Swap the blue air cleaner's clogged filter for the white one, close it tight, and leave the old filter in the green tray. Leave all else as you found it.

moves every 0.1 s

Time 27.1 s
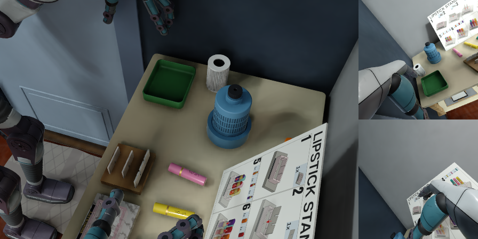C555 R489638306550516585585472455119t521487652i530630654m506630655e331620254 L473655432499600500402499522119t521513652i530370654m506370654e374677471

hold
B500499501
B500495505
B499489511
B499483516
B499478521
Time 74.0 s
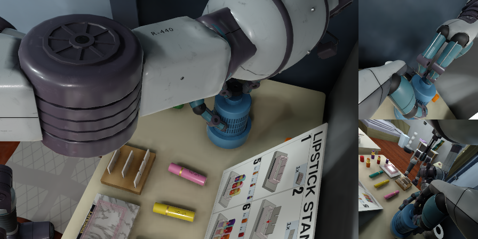C555 R530652380500600500400500502020t521538653i534578654m509579654e475576316 L527674380574553459452500413073t521488653i533395655m509395655e377670436

R500494500t501514497i499493498m500493498
R500495500 L500500500
R500494500t501514496
R500494500
R500494500
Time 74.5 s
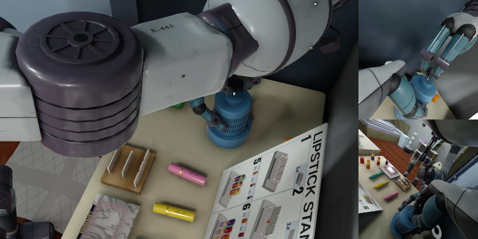C555 R530649380500600500400500502020t520538653i534578654m509579655e476574315 L527674380574553459452500413073t521488653i533395655m509395655e377670436

R500494500
R500494500
R500494500
R500496500
hold
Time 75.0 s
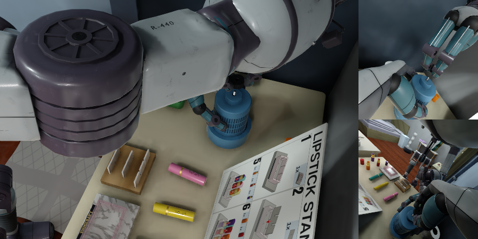C555 R530647380500600500400500502020t520538653i534578654m509579655e476573314 L527674380574553459452500413073t521488653i533395655m509395655e377670436

hold
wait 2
R500489497t502514496e502490495
R501479492500501500500 L500499500
R502479484502506497500t503515496i498492498m499492497 L500493500
R501490477504511495500t502514496 L500485499
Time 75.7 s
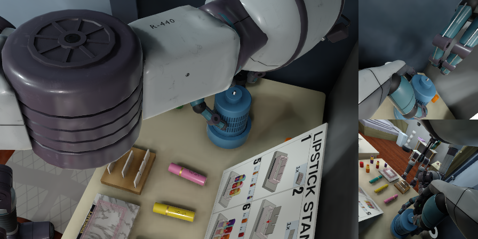C555 R530640377503600501400503508020t521538653i534578655m509579655e477569308 L527672381574553459451500413073t521488653i533395655m509395655e378670436

R502495467506515493500t502515496 L500475499e508497502
R502494461507516492500t502517495i498491497m500492497 L500465499e511496503
R502495458507517491500t502519494i498490496m500491496 L499457500e514494503
R500495459508517491500t502520494i498489496m500490496 L498452499e517494501
R498495460508518492500 L499446500e521492500
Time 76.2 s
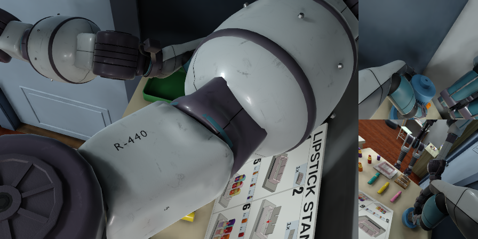C555 R532637358520598509408516536019t521538653i533578654m509579654e472566273 L527652381574553459452500413073t521488653i533395655m509395655e383668437

R495496460508517492500 L495448499e519493499
R492497461507517492500 L480459497e505498502
R489495462507517491500 L463475495501502500500e487504506
R486496463507517491500 L453496495501503500500e470509510
R484494464508517491500 L453512495500503500500e461510511
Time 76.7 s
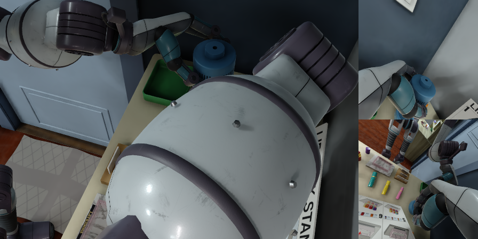C555 R528635339538592511427523564019t521538653i533578654m509578654e458565240 L512639379573553457449501414073t521488653i533395655m509395655e382668439

R482495465508517491500 L462532496e457510510
R481496465507517492500 L474545497t502479498i500509500m500513498e458509509
R481497467507516492500 L484553498500501500500e462507507
R482497470506515493500 L489553498e466505505
R484497474505513493500 L491550499e472503503
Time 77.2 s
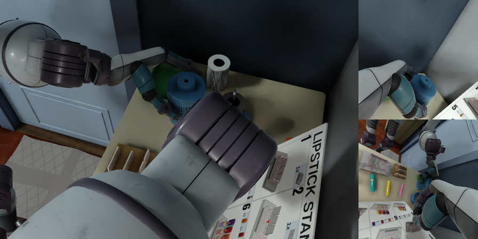C555 R519633322554584507452524584019t521538653i533578654m509578654e436564215 L501661377572553456448500415073t521488653i534395655m509395655e363672443

R485497478505511494500 L492545500e477502502
R487498482504509495500 L494539500e482502501
R489499485503507496500t501518495i499491498m500492497 L496534500
R492499488503505497500t501516496i499492498 L499527500
R494500492502504498500t501514496m500494498 L500523500
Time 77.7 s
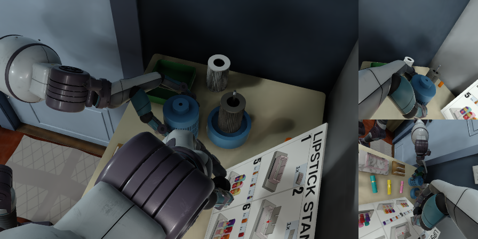C555 R513632314561579504466522592020t521538653i534578654m509579654e422564205 L499679377572553456448500415073t521488653i534395655m509395655e354673443

R498500496 L500515500
R499500499 L499511500
L500506501
hold
hold
hold
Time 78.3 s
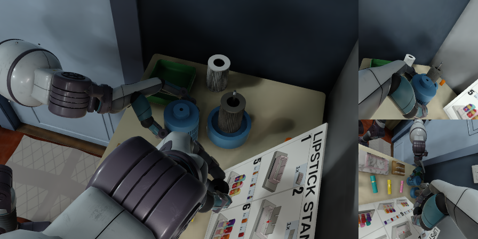C555 R513631313562579503467522592020t521538653i534578654m509579654e421564203 L499683377573553456448500415073t522488653i534395655m509395655e352673442

Lt500490500i499505500m500506499
L500501500500499500500t499500500i499500500m500501500
Lt500501500i500499500m500499500e501500499
L500501499500498500500
L500501500t499500500i500499500m500499500
Lt500501500i500499500m500499500
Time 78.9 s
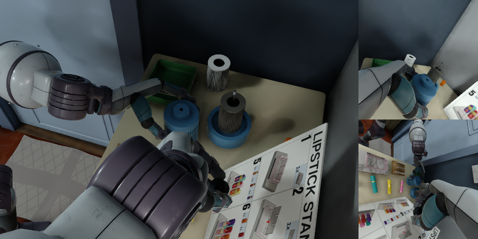C555 R513632313562579503467522592020t521538653i534578654m509579654e421564203 L499683377573553457450501414077t522491653i534393655m510393655e352674441

L500500500500499500500t500505500i500495500m500495500
L499499500500498500500t499509500i500491500m500492500
L494495503t499510500i500489500m500490500
L487490506t499509500i500490500m500491500
L480483511i500495500e487497515
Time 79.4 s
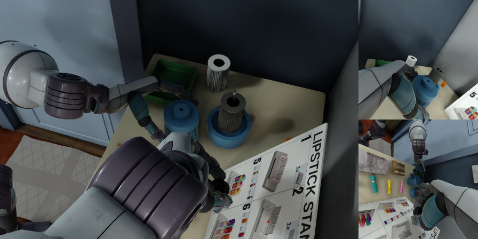C555 R513632313562579503467522592020t521538653i534578654m509579654e421564203 L497682378574553459451501413098t521501653i534382655m510383655e350674441

L478477513e487496519
L489467512500500501500e500496515
L506460509501500502500e519497507
L525462506504500507500i500501499e544496499
L536472504506500512500e560495493
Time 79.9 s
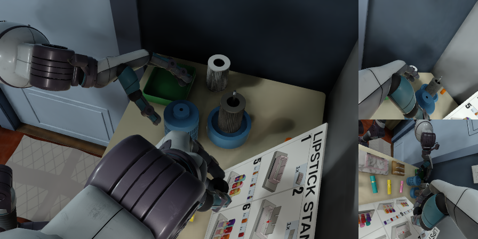C555 R513631313562579503467522592020t521538653i534578654m509579654e421564203 L495665384572557460451500413105t521505653i534380655m510379655e355672446

L541477504507500513500e564492490
L537482504506500512500e558490490
L531483504505500509500e548489491
L526486503505500507500e539490492
L520490503504499506500e530492493
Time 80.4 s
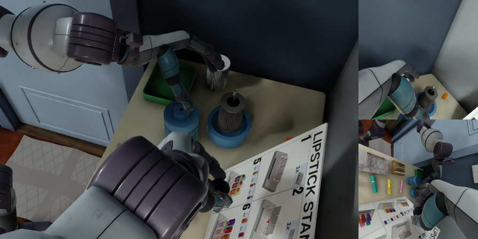C555 R513631313562579503467522592020t521538653i534578654m509579654e421564204 L512657386560572466451500413105t521505653i534380654m510379655e381668441

L515493502503499504500e522493495
L508496500501500502500
R500500500
hold
hold
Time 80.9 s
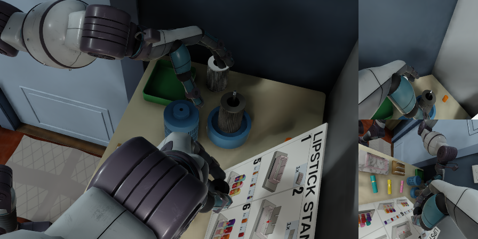C555 R513632313562579503467522592020t521538653i534578654m509579654e421564203 L516655386557575468451500413105t521505653i534380654m510379655e387666440

L507508497t500498500i500503500m499501499
L514518493t500495500i500507500m499504499
L518524490t500492500i500509500m500508500
L518523490t500490500i500510500m500510500e506500491
L516520491t500490500m500511500e508499494
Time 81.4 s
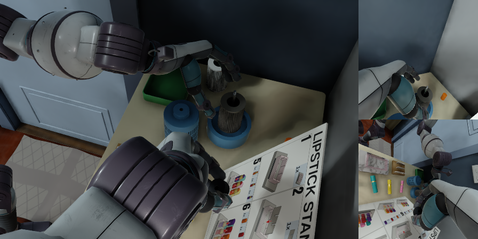C555 R513632313562579503467522592020t521538653i534578654m509579654e421564203 L522663383557576468451500413087t521496653i534390654m509387654e389666436

L513517493t500496500i500505500m500505500e510495502
L508513495t500497500m500504500e510494508
L506508497t500499500i500502500m500501500e509493509
Lt500492500i500505500m500504500e505496505
Lt500499500i500500501m500501500
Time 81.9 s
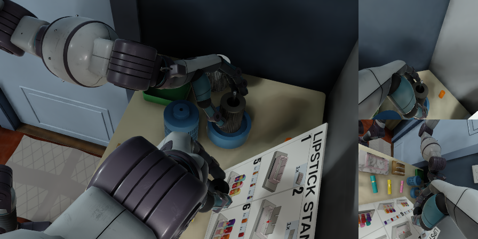C555 R513632313562579503467522592020t521538653i534578654m509579654e421564203 L527669380558575468452500412073t521489653i534396654m509395654e393664438

L500500500t500497500i500501500m500503500
Lt500502500i500498500m500499500
Lt500499500i500501500m500501500
Lt500496500i500504500m500504500
Lt500492500i500508500m500508500
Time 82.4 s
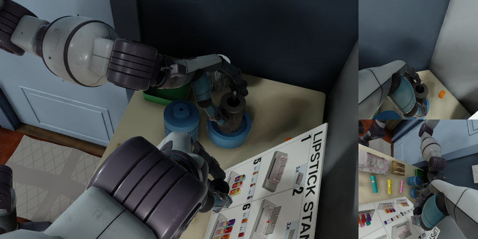C555 R513632313562579503467522592020t521538653i534578654m509579654e421564203 L527669380558575468451500413066t521485653i534399655m509399654e393664438

Lt500490500i500510500m500511500
Lt500489500i500511500m500511500
Lt500499500i500501500m500501500
Lt500496499i499501499m500500499
Lt501489498i499503499m500503498
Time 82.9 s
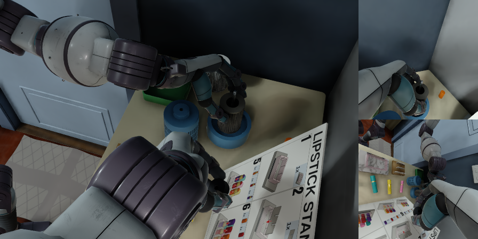C555 R513632313562579503467522592020t521538653i534578654m509579654e421564203 L527669380558575468451500413052t521479653i534406655m509406654e393663438

L500499500t501487498i499506499m500505499
L500491500t501486498i500509499m500508499
L500482500m500509499
L500471500t501486498i499509499e511495500
L500464500e515492500
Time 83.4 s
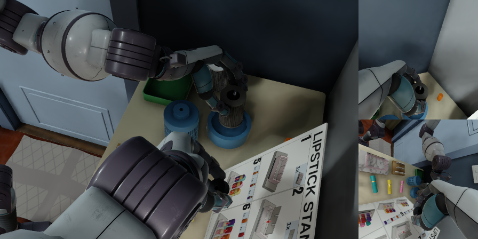C555 R513632313562579503467522592020t521538653i534578654m509579654e421564203 L527661380558575468452500413049t522477653i534408654m509407655e395663438

L500454500e520490499
L499449500e522488497
L496447503e522488498
L492450507500499500500e518489501
L479468520500496501500e501496510
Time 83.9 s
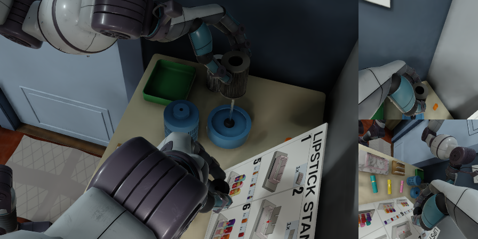C555 R513632313562579503467522592020t521538653i534578654m509579654e421564203 L524636382558575469453500412049t522477653i534408654m509407655e405657438

L468488532500494501500e482505519
L462508539500494500500e466511525
L463519539500494500500e459513526
L466528535501494500500e455513525
L469534531501495500500e453511523
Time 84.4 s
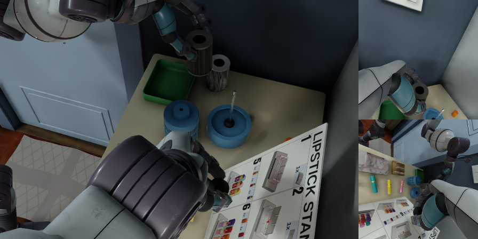C555 R513631313562579503467522592020t521538653i534578654m509579654e421564203 L507643401561575475462500407049t522477653i534408654m509407655e389662449

L472538528500495501500e453510521
L475536525500496501500e457507518
L479532522500496500500e462504515
L482529519500497500500e467503512
L485524515500497500500e473502510
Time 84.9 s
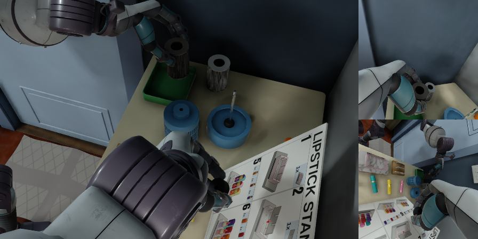C555 R513631313562579503467522592020t521538653i534578654m509579654e421564203 L495659413562575479468500405049t522477653i534408654m509407655e368665458

L488521511
L491516508501498500500
L494511507
L496506504500499500500
hold
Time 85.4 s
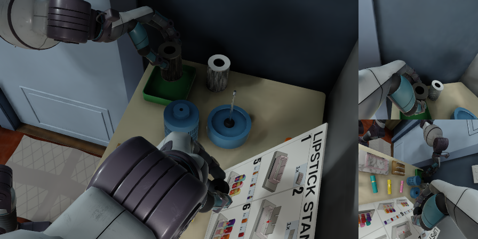C555 R513631313562579503467522592020t521538653i534578654m509579654e421564203 L492665417563575481470500405049t522477653i534408654m509407655e360665461

hold
hold
L500508500
L500517500
L500521500e493501501
L501519500e494500502
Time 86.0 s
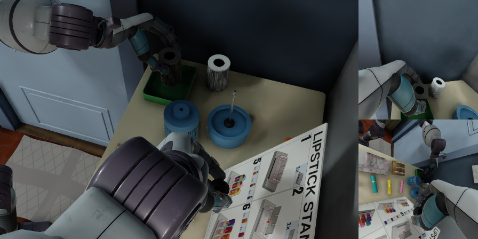C555 R513632313562579503467522592020t521538653i534578654m509579654e421564203 L492671416563575481470500405049t522477653i534408654m509407655e358666461

L500517500e494500501
L500514500
L499510500
L500506500
L500503500
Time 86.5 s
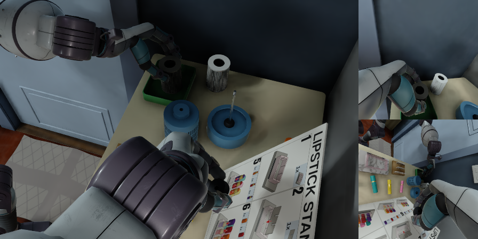C555 R513632313562579503467522592020t521538653i534578654m509579654e421564203 L492677416563575481470500405049t522477653i534408654m509407655e356666460

hold
hold
Lt500493499i500504500m500504499
L500501500500499500500t499500500i500501500m500501500
Lt500501500i500499500m500499500
L500501500500498500500
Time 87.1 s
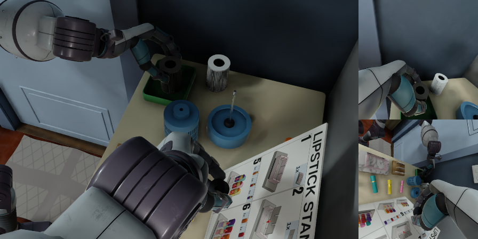C555 R513632313562579503467522592020t521538653i534578654m509579654e421564203 L492677416563575481471500404052t522479653i534407655m509407655e356667460

Lt500501500i500499500m500499500
L500500500500498500500i500499500m500499500
Lt500505500i499495500m500495500
L500499499500499500500t499508500i500492500m500492500
L496494501500499500500t499509500i500490500m500490500
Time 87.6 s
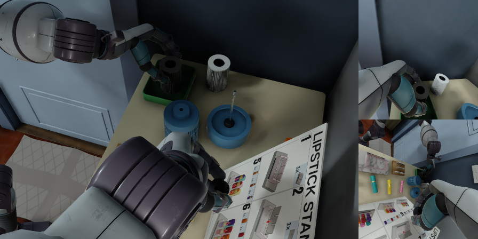C555 R513632313562579503467522592020t521538653i534578654m509579654e421564203 L492677417563575483474500404062t522484653i534401655m509401655e356667458

L491487502t500510500i500489500m500490500
L490479506t500510500i500490500m500490500e499496508
L496474507t500507500e505495510
L513477509500501500500e517494507
L530484508500502500500e526495503
